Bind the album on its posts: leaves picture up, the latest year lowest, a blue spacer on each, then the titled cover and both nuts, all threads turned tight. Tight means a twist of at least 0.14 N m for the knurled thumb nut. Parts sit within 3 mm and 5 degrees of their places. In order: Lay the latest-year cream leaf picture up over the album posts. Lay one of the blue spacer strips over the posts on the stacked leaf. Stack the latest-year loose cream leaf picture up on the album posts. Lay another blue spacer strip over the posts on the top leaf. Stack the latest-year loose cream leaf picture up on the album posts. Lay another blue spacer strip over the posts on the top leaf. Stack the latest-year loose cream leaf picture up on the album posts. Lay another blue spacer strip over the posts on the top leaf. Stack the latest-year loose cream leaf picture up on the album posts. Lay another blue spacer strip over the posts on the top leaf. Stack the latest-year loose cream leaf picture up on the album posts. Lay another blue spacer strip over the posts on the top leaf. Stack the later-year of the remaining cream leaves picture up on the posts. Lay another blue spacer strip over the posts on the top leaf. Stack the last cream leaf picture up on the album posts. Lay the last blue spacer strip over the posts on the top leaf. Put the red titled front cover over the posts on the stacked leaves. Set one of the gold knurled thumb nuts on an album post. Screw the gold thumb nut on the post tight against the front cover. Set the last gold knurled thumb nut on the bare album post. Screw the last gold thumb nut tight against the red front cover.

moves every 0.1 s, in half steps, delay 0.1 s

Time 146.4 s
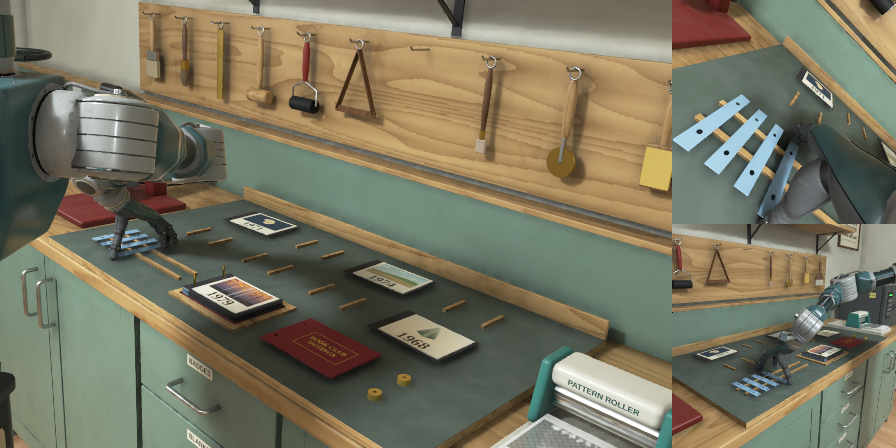C518 R400642630501600501565498576096t515486622i524627613m504614625r485627613l472576609e446571560

Rt499495498m499494501
Rt499497498
Rt499501500
Rt500506502m500497501
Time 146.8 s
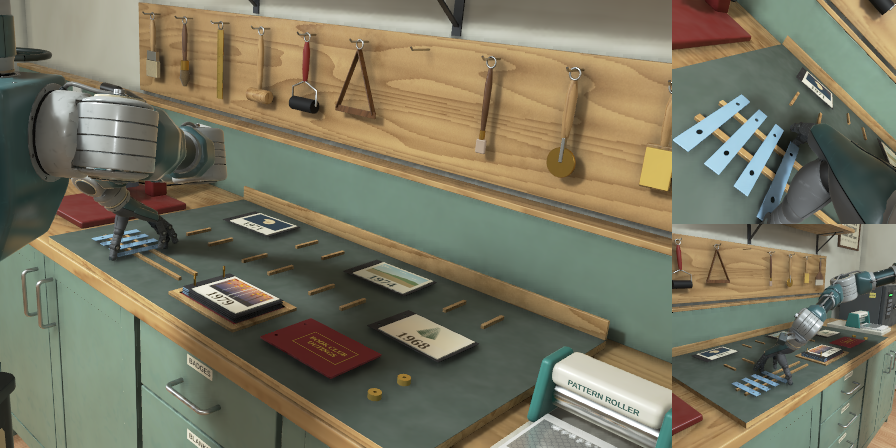C518 R400642630501600501565498576096t515482621i524627613m503610626r485627613l472576609e446571560

hold
R499502498
R499506498t500503501m500496501
hold
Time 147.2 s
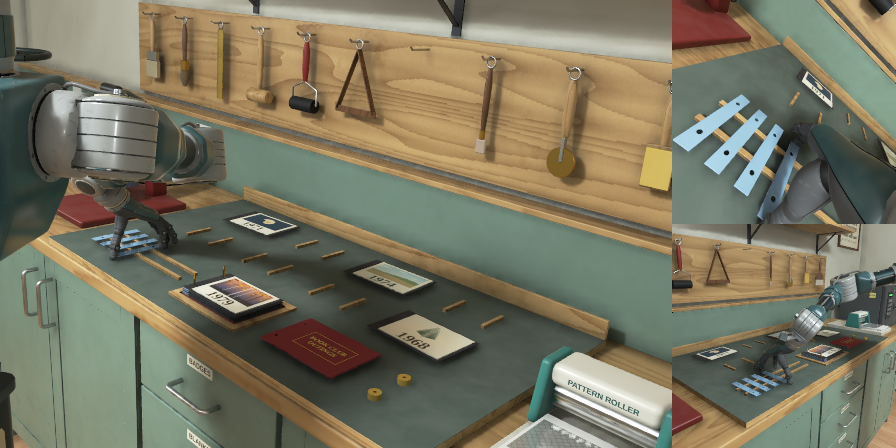C518 R400642630501600502565498576096t515485622i524627613m503611626r485627613l472576609e446571560

R498502499t501502501
R499492498
R499476498t501503501e504482505
R501454496t499504501
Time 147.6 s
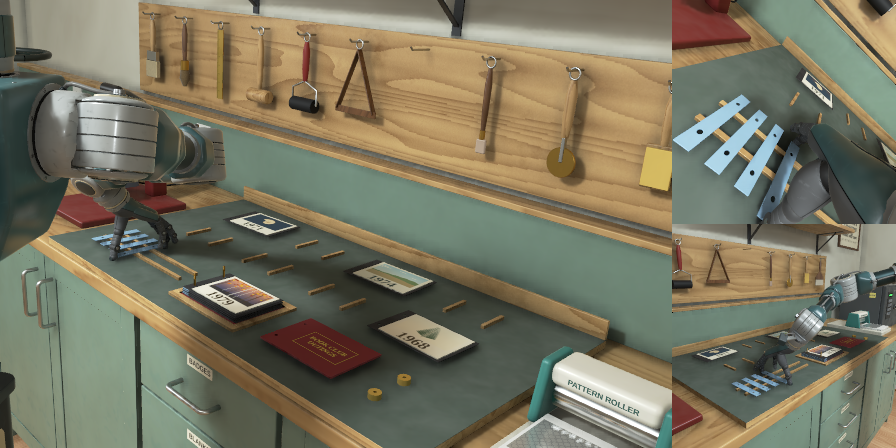C518 R401642630502600501565498576096t516484621i524627613m503610626r485627613l472576609e446570560

R504440493t498504501m501497501
R511444487t497503501
R514458483
R509476487t499503501
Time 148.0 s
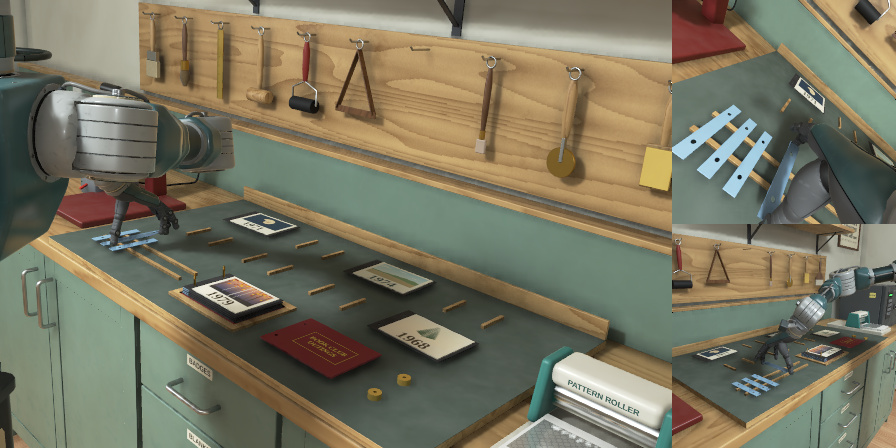C518 R402632629501600502565498576096t514484621i524627613m504611626r485627613l472576609e450565560

Rt502504501
hold
R498500499
hold
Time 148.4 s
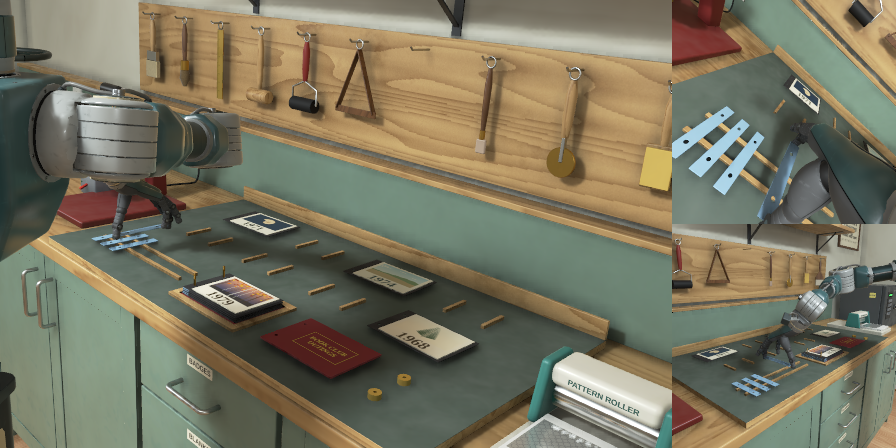C518 R403629628501600502565498576096t515484621i524627613m504611626r485627613l472576609e453564560

hold
hold
hold
R499500498
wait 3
R507484488
R522472475
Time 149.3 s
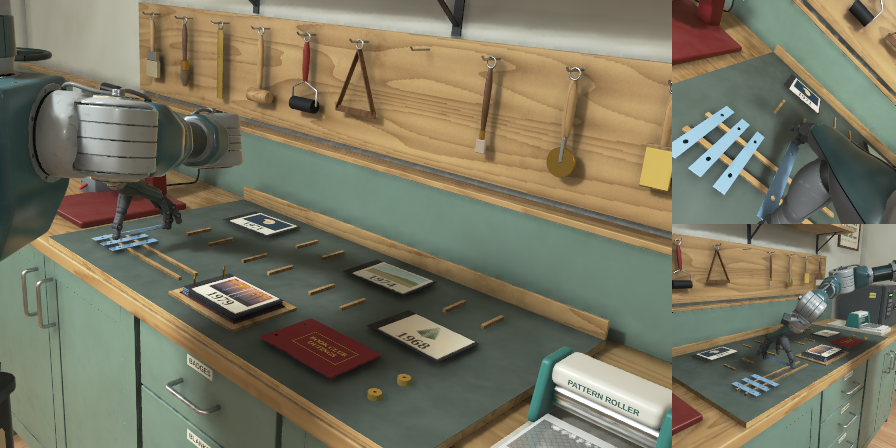C518 R403629627501600501565498576096t516485621i524627613m504611626r485627613l472576609e454563560

R547474455502500501500e566480485
R569488436e592486471
R587496421502498501500e609490458
R595500412e612494447
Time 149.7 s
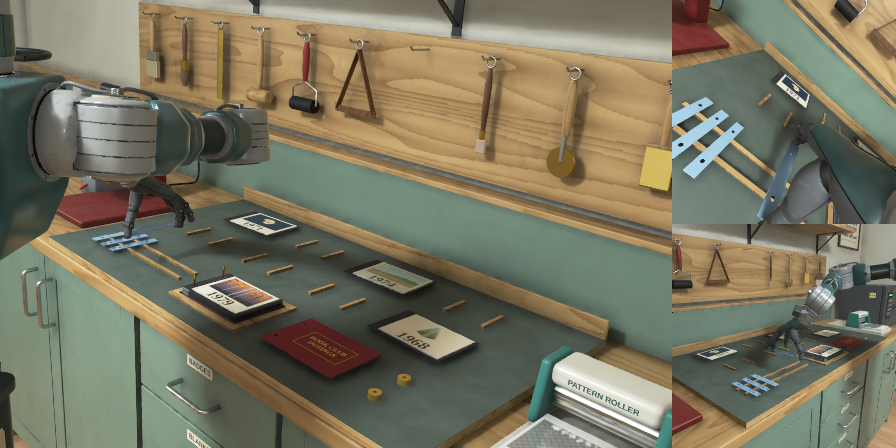C518 R414625618501600503565497576096t516485621i524627613m504611626r485627613l472576609e465560557

R599500409502498501500e614492434
R597500410e608494425
R592500413501500502500e596490422
R581500420501500502500
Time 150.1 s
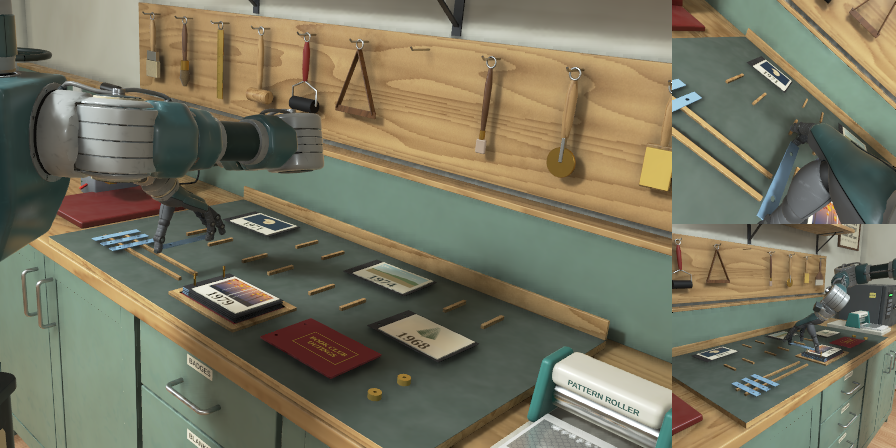C518 R434625600500600505564496577096t516485621i524627613m504611626r485627613l472576609e488559544

R565500437
R549502453500498500500
R531506470
R517508480
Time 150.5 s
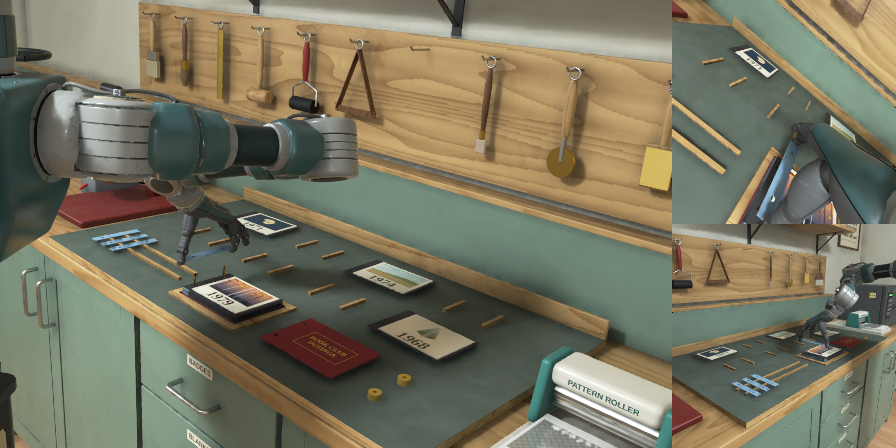C518 R448626588499600506563496577096t516485621i524627613m504611626r485627613l472576609e503558528

R507508490
R503506495
hold
hold
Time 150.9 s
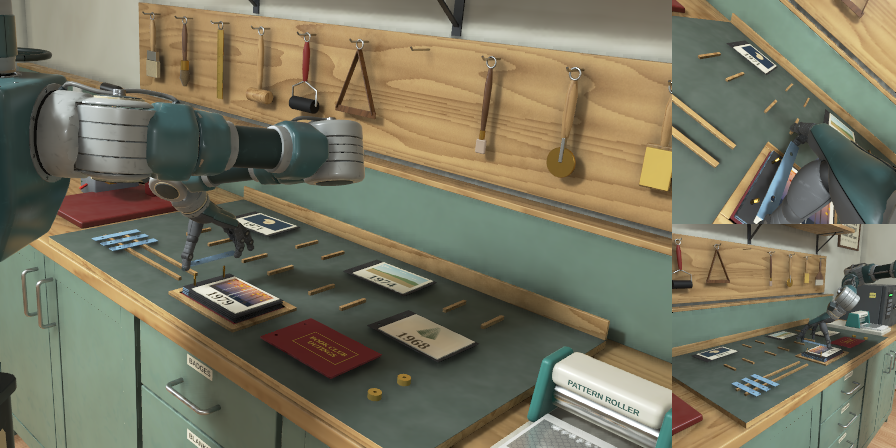C518 R449627586499600506563496577096t516485621i524627613m504611626r485627613l472576609e504558526

hold
hold
hold
R496498499
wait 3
R492508500499500498500
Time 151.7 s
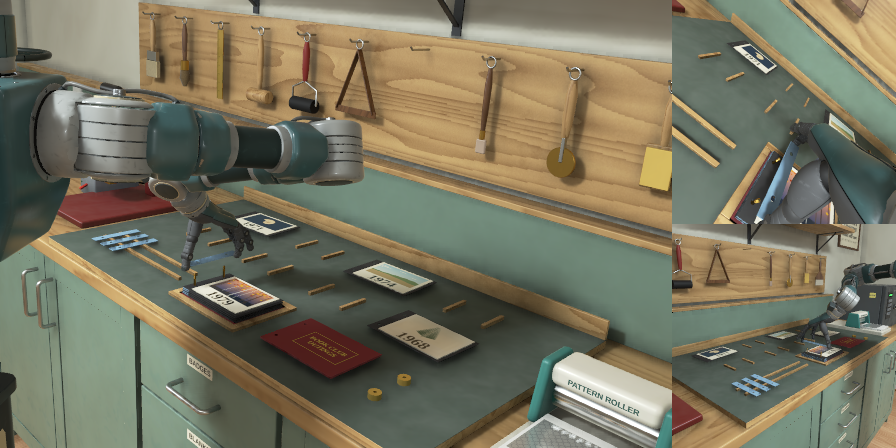C518 R449627587499600506563496577096t516485621i524627613m504611626r485627613l472576609e504558527

R485520504497502497500
R485524504494502495500
R488520503
R496514499e497500505
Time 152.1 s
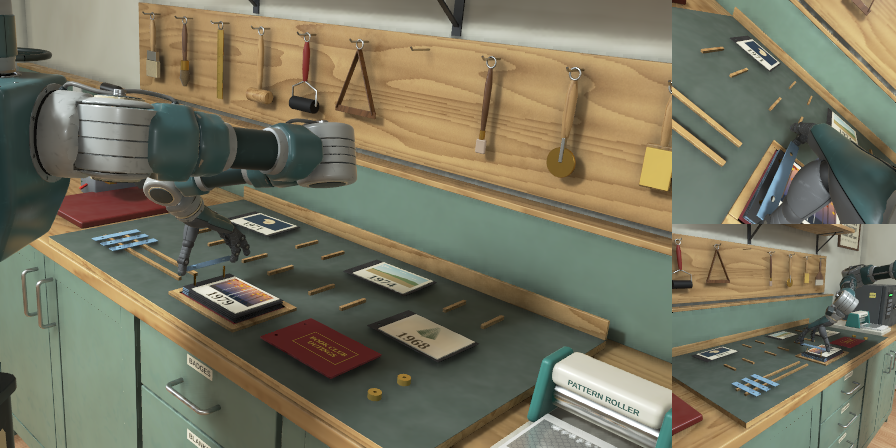C518 R447631588501600503564497577096t516485621i524627613m504611626r485627613l472576609e501561530

R499510496
R503506497
R501506498
R499506498
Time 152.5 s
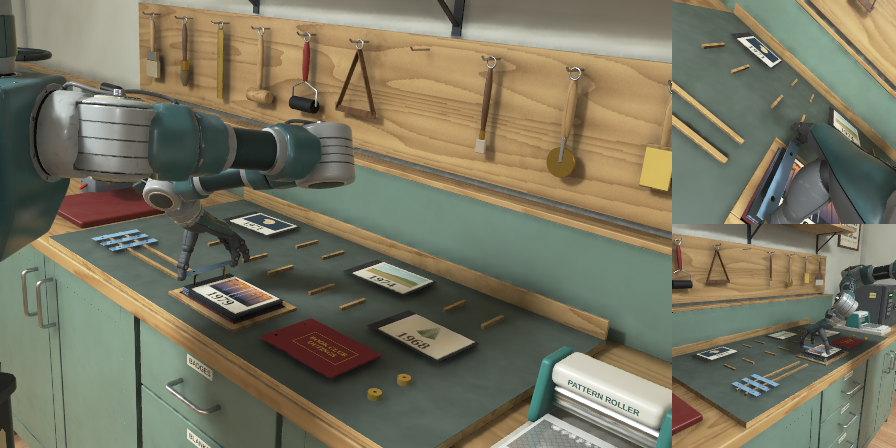C518 R447633587501600503564497577096t516485621i524627613m504611626r485627613l472576609e501561530

R498508499
R498514499
R498520499
R497524497
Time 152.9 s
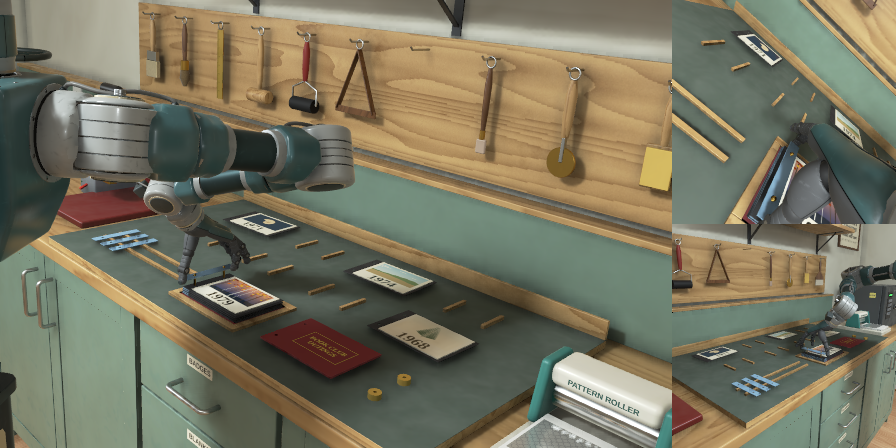C518 R447636587501600503564497577096t516485621i524627613m504611626r485627613l472576609e501562531

R497522497
R499512498
hold
hold
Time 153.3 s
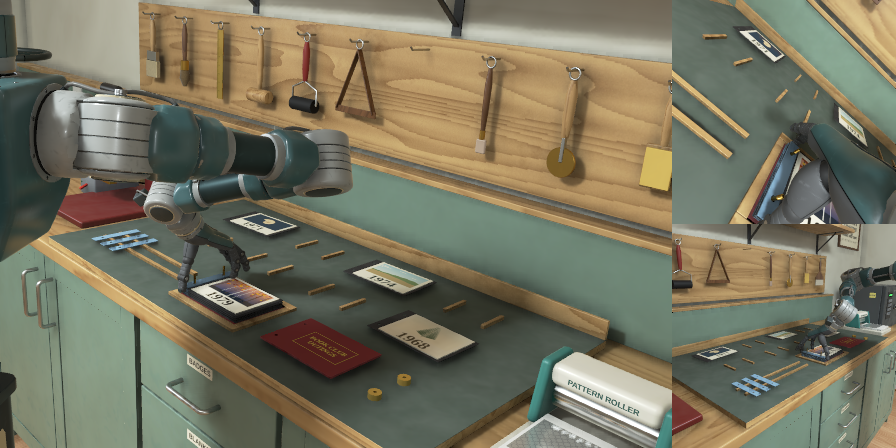C518 R447639587501600504564496577096t516485621i524627613m504611626r485627613l472576609e500564531

hold
R498500499
Rt499500500m500506498
hold
Rt498500500m500506498
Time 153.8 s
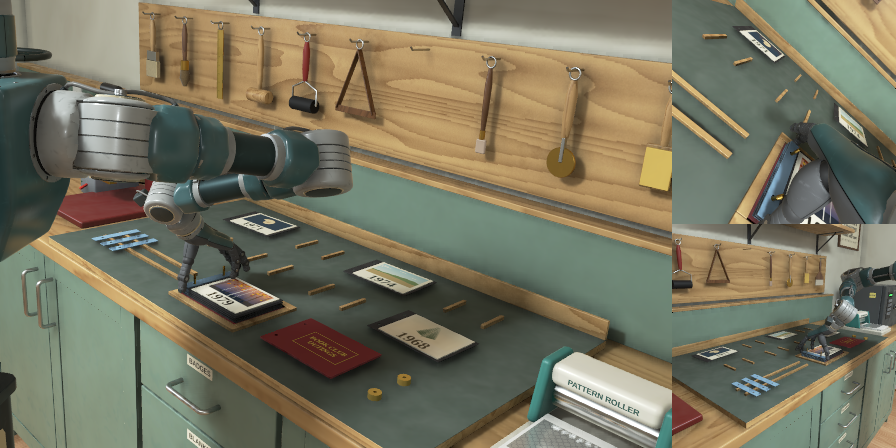C518 R447639587501600503564497577096t515485621i524627613m504616625r485627613l472576609e500564531

Rt499500500m500506498
Rt501500500m500505498
Rm500505498
Rm500505498
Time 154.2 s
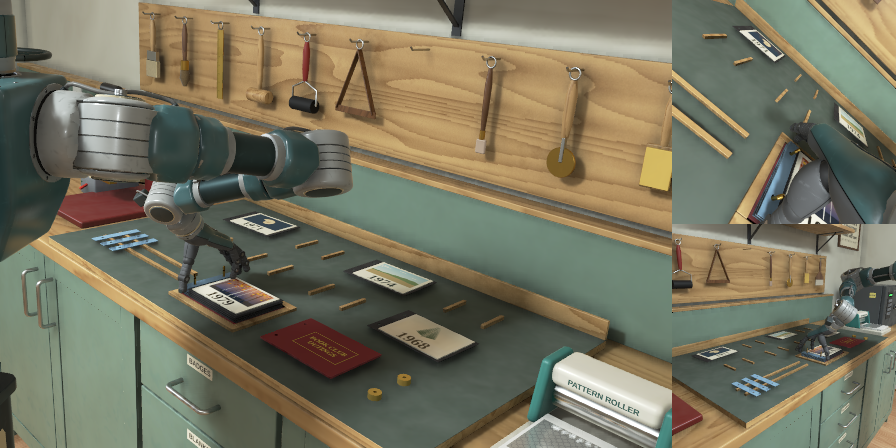C518 R447639587501600503564497577096t515484621i524627613m504621623r485627613l472576609e500564531

hold
Rm500503499
hold
hold
R497480497
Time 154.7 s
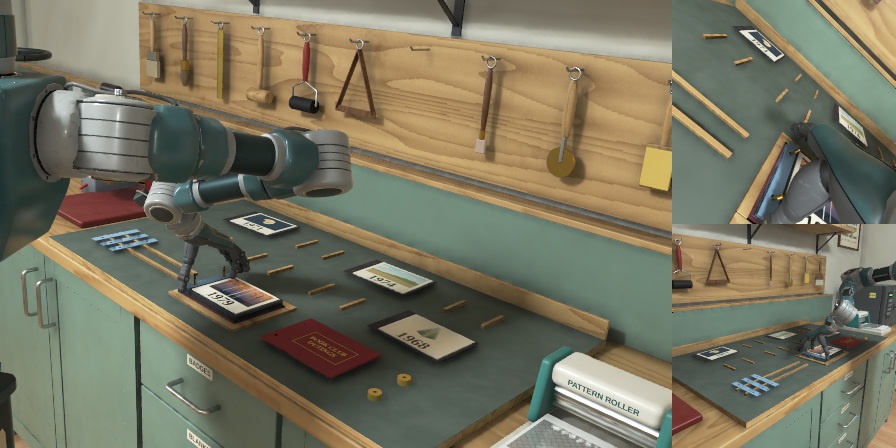C518 R447639587501600503564497577096t516484621i524627613m504627621r485627613l472576609e500564531

R499462496
R515442500e520466484
R538440508e531458470
R576458520e545466445
